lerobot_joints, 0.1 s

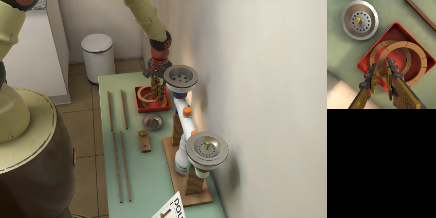R joints -33 41 38 72 0 29 -10, 547 334 57, 0 -1 -100, -68 73 0, 17. Torso joints 419. Camera 351 -675 1011, 15 69 -71, 98 -19 2
{"j1.pos": -32.9, "j2.pos": 41.3, "j3.pos": 37.7, "j4.pos": 72.1, "j5.pos": -0.4, "j6.pos": 29.0, "j7.pos": -9.8, "grip.pos": 13, "t1.pos": 419.4}

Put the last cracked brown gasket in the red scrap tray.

{"j1.pos": -32.9, "j2.pos": 43.8, "j3.pos": 38.0, "j4.pos": 70.6, "j5.pos": -0.3, "j6.pos": 27.7, "j7.pos": -9.8, "grip.pos": 0, "t1.pos": 419.3}
